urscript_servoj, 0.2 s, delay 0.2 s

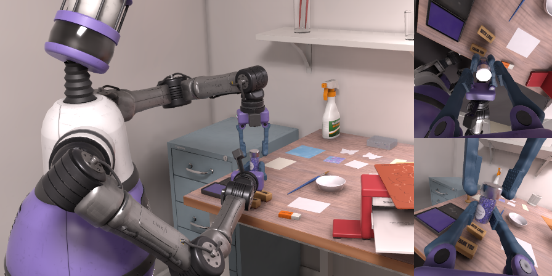R joints 42 -8 -69 74 -133 7 -10, 471 294 122, 34 94 0, 94 -34 0, 18. L joints 80 54 -69 106 -92 104 140, 469 290 175, 0 0 -100, 100 -1 0, 44. Torso joints 159. Camera 249 -1396 769, 5 95 -31, 100 -7 -6
servoj([0.7348, -0.1370, -1.2016, 1.2882, -2.3230, 0.1213, -0.1791]) # right
rq_move(208) # right
servoj([1.3995, 0.9446, -1.2085, 1.8484, -1.6066, 1.8147, 2.4412]) # left
rq_move(144) # left
set_torso([0.159])

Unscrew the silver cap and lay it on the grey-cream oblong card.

rq_move(255) # right
servoj([1.3969, 0.9440, -1.2047, 1.8493, -1.6091, 1.8165, 1.8281]) # left
